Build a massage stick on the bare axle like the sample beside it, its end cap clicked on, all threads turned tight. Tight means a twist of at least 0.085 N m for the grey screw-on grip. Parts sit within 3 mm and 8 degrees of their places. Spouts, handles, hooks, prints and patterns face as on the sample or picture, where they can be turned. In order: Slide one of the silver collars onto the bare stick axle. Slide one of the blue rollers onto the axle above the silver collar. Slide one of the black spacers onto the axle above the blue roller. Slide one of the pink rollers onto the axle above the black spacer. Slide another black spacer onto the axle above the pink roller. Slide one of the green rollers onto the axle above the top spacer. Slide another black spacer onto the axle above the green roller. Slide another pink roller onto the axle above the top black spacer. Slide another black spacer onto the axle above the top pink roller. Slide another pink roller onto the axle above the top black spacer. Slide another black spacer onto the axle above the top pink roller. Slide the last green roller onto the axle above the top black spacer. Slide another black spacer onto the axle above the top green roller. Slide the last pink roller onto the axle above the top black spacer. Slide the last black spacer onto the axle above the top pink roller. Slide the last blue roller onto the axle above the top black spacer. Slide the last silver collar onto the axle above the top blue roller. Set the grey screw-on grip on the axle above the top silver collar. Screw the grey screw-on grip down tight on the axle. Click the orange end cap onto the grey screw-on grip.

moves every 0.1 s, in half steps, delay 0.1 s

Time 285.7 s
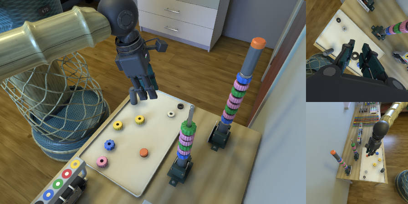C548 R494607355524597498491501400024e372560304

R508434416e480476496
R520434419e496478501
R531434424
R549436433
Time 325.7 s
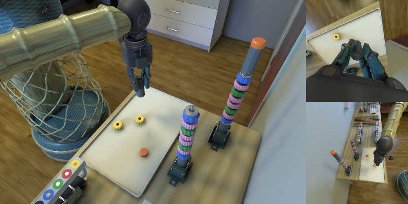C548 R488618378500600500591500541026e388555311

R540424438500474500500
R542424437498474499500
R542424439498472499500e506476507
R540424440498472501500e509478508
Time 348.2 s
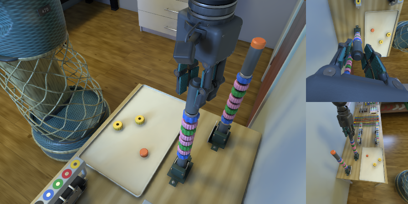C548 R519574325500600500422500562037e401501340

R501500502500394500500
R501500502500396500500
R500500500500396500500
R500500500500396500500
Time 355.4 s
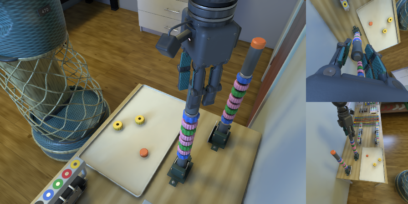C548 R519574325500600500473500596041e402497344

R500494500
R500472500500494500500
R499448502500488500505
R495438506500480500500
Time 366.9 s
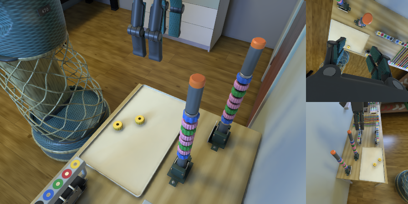C548 R501552336500600500456500410070e381499329

hold
hold
hold
hold
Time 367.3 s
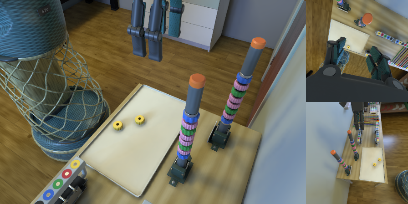C548 R501552336500600500456500410070e381499329

done
